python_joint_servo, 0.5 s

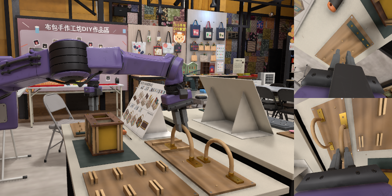R joints 112 53 63 72 -54 -89 -41, 629 -410 151, 21 -3 -98, -97 12 -21, 14. L joints 123 52 53 104 -47 -90 9, 503 254 118, 0 0 -100, -88 -48 0, 22. Torso joints 683. Base. Camera 143 -1082 363, 46 88 -14, 89 -46 0
right.servo_j([1.960, 0.931, 1.099, 1.260, -0.939, -1.548, -0.711])
right.gripper.move(0.014)
left.servo_j([2.139, 0.904, 0.921, 1.816, -0.815, -1.566, 0.156])
left.gripper.move(0.022)
torso.move(0.683)
base.move(0.000, 0.000, 0.000)

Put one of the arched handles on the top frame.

right.servo_j([2.169, 0.956, 1.091, 1.661, -0.869, -1.696, -0.300])
right.gripper.move(0.000)
left.servo_j([2.139, 0.906, 0.920, 1.818, -0.818, -1.564, 0.156])
